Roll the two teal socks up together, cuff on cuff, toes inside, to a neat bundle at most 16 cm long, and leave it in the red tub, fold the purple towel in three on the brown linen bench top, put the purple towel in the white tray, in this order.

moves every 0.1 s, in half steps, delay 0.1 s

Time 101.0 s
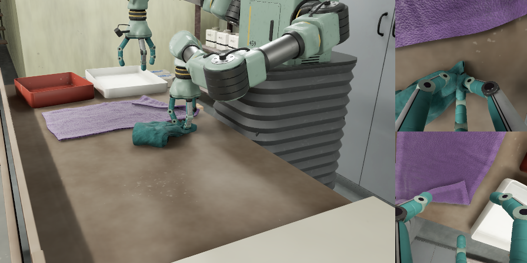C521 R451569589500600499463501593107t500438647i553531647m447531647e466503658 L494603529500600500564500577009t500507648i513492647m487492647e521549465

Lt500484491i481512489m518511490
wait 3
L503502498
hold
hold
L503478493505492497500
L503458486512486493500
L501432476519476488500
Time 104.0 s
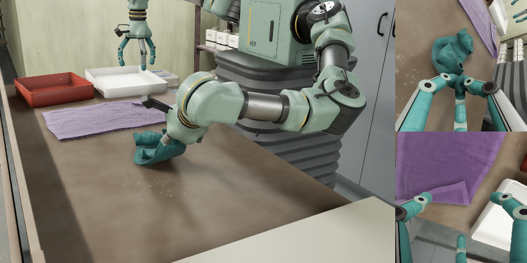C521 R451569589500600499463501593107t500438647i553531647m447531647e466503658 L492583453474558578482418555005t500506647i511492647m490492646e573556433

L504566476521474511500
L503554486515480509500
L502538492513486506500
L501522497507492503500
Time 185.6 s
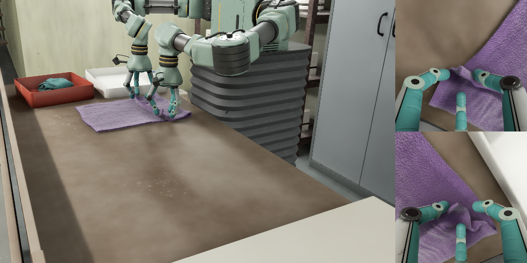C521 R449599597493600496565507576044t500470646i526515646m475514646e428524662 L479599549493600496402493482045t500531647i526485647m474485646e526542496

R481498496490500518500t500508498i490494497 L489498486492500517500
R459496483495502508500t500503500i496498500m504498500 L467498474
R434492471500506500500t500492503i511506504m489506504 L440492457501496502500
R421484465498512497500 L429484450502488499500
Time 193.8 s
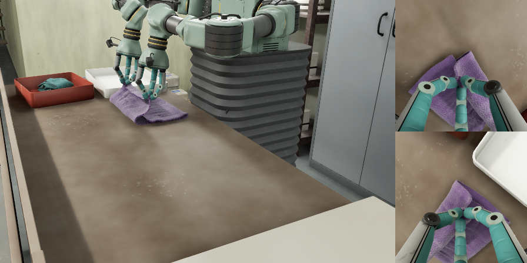C521 R439585592481598489579522558004t500494646i508509646m488505645e428516663 L467585546481598488410478461006t500507646i506489645m489494645e520531498

R573520541506458513500 L575520540488542503500e505500497
R566524537506458513500 L566524537487542501500e498504501
R557530530506460513500 L556530533485540502500e492504503
R548534527506460513500i481484486 L548534527485540502500
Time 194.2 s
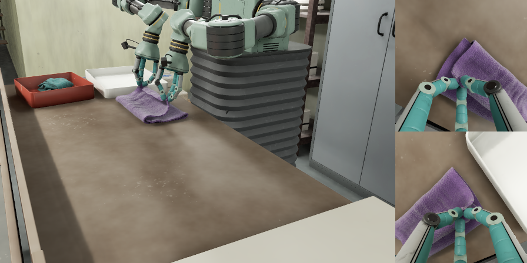C521 R452589599476596486558525577004t500494646i507509646m488505645e428515664 L480589553476596486404474489005t500507646i504490644m489495645e521532497

R534536521506464513500 L536534520487536501500
R523530514506468513500 L524530511487532501500
R515526509505474511500 L514526508488524500500i490514491
R511520507504482507500 L510520505493518500500
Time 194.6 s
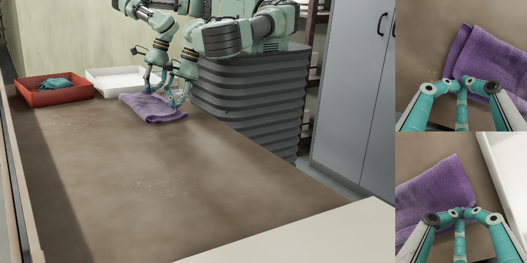C521 R458595602472594484537527589004t500494646i507509646m487504645e428517659 L485596557471594483405473513004t500508646i501491642m488495645e519533499

R508510505502490503500 L508510505496510500500
R504502502501496502500
hold
L502498499499500498500
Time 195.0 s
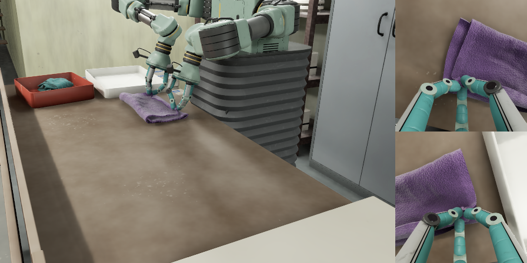C521 R459598603471594483531526591004t500494646i506509646m487504645e428518657 L486598557470594483406473520003t500508646i500491642m488495645e518534500

hold
hold
R487480494 L489478493
R473460487 L474458485
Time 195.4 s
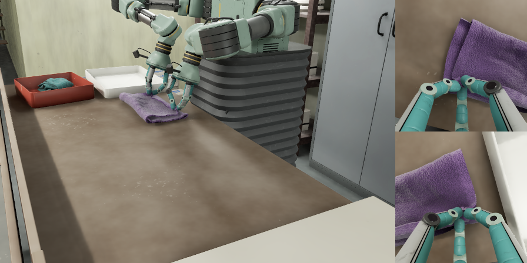C521 R459598603471594483531526591004t500494646i506509646m487504645e428518657 L486598557471594482405474520003t500508646i500491642m488495645e518533500

R461442480 L463440479
R460440478 L462440477
R470460483 L469460481
R485488491 L485488491
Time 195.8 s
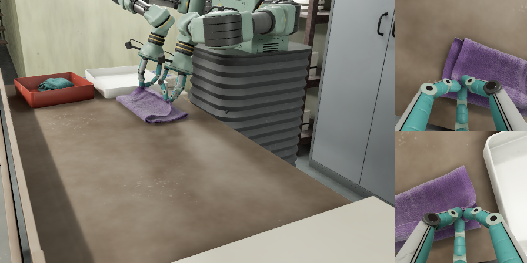C521 R452588599471594483531526591004t500494647i506509646m487504645e429512661 L479588553471594482405474520003t500508646i500491642m488495645e519527498

R507524503 L507524503
R522548512 L522548512
R528554518 L528554515
R524544516 L525544513
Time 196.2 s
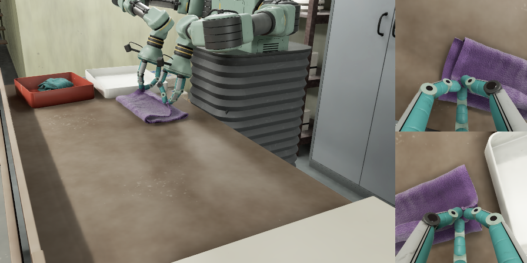C521 R453593599471594483531526591004t500494647i506509646m487504645e428513661 L480593554471594482405474520003t500508646i500491642m488495645e520528498

R515526509 L515524509
R508510505
hold
L503498501
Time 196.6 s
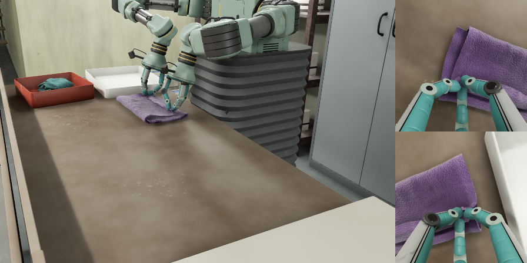C521 R455598601471594483531526591004t500494647i506509646m487504645e428518659 L482598555471594482405474520003t500508646i500491642m488495645e519533499

hold
R501498502502500499500i482484486m519493489 L502498499502500499500i493513492
R499498503506500491500t500506494i492490492m510498494 L501498497506500491500t500493494i501508497m510504493
R497496502511500484500t500484499i511501499m493507500 L501496494511500484500t500514499i519498503m493494499
R495496503512500478500t500472500i525509501m482515502 L501496494514500477500t500527501i531491505m480487502
R493496504513500475500t500473501i527512502m480517503e499494522 L501496494513500475500t500525501i532488505m478485503
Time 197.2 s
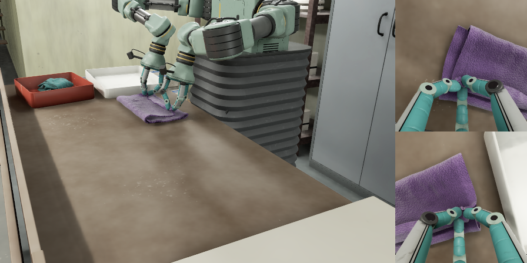C521 R455598601475596486532521592007t500491645i508508645m486503644e428518660 L483598555475596486404478519006t500511646i503492641m488495644e520533498

R495496503513498475500t500481501i519510502 L500498496515500474500t500518500i519490502m484490502
R494496502515498474500t500492500i508504500m493504500 L501498494516500476500i508496500
R494496502515500474500i502501500m498501500 L500498493516500476500t500503500i502499500m498499500
R495496503515500474500 L500496493514500477500
